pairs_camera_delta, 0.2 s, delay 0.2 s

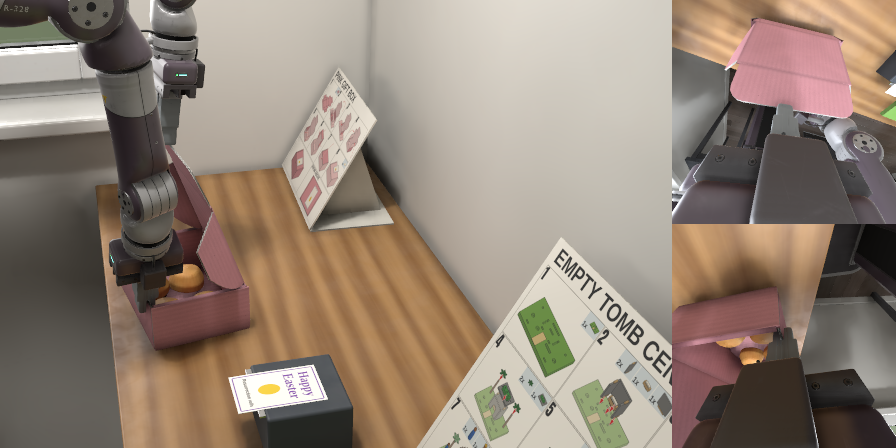R -284 113 1414, -16 69 71, -90 19 -39, 2. L -252 -130 1405, -15 91 40, 43 42 -80, 0. Base. Camera 1673, 1 -89 -46

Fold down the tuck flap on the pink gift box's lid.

R: position x=+0 y=-1 z=-1 rotation rx=+0.1 ry=+0.0 rz=-0.1 grip=-2 | L: position x=-1 y=+9 z=+3 rotation rx=+3.9 ry=+3.8 rz=-7.3 grip=+1 | base forward=+0 left=+0 turn_left=+0.0
